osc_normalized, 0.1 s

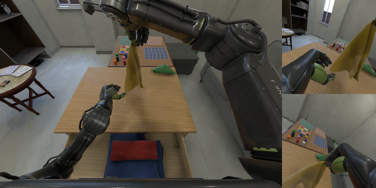R 561 25 1130, 26 -8 -96, 92 -28 27, 0, tips 14 45 122, 22 51 126, 4 45 124, -13 47 121, -28 49 110. L 442 103 946, 64 -53 -56, -70 -71 -13, 30, tips 15 -24 125, 21 -69 126, 4 -70 126, -12 -70 122, -27 -72 109. Base. Head 0 50. Camera 99 1 1334, 64 0 -77, 0 -100 0

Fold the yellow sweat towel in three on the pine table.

[0.004, 0.018, 0.001, 0.000, 0.000, -0.027, 1.00, 0.000, 0.000, 0.000, 0.000, 0.000, 0.000, 0.000, 0.000, 0.000, 0.000, 0.000, 0.000, 0.000, 0.000, 0.000, 0.004, -0.021, 0.006, -0.048, 0.007, 0.041, 0.37, 0.000, 0.000, 0.000, 0.000, 0.000, 0.000, 0.000, 0.000, 0.000, 0.000, 0.000, 0.000, 0.000, 0.000, 0.000, 0.000, 0.000, 0.000, 0.000, 0.000]
